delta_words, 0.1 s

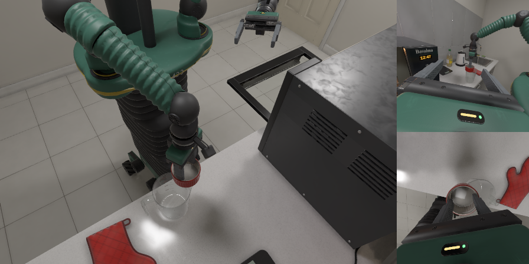R -24 657 364, 0 100 0, -48 0 -88, 55. L 198 474 748, -33 7 -94, -93 13 33, 110. Camera 871, 2 80 61, 100 -2 0

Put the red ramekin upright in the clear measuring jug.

R left 32 down 2 near 28 cw 4 open 11 L right 0 tipaway 0
